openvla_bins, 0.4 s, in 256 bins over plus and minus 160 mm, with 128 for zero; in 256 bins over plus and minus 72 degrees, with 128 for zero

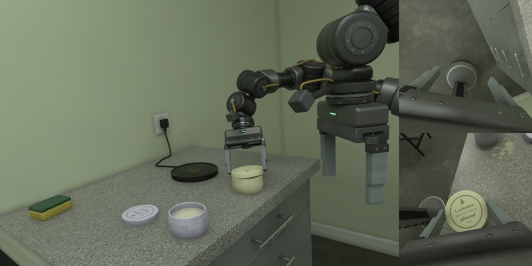R 137 103 879, 2 91 -41, -95 14 27, 92. L 232 73 468, 9 98 19, -9 -18 98, 110. Camera 343, -9 -98 -19

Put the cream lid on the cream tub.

129 131 127 134 127 133 181 128 128 128 128 128 128 255
